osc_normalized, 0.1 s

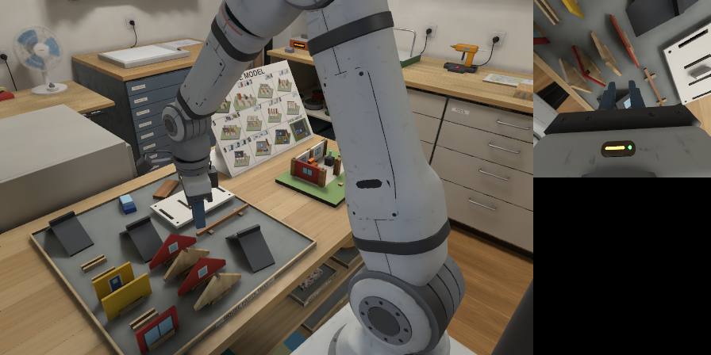R 490 43 113, 0 0 -100, 93 -37 0, 23. Base. Camera -56 345 585, 63 -57 -52, -67 -74 1

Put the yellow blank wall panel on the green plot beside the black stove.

[-0.025, 0.154, -0.006, 0.015, 0.001, 0.094, 0.52, 0.000, 0.000, 0.000]
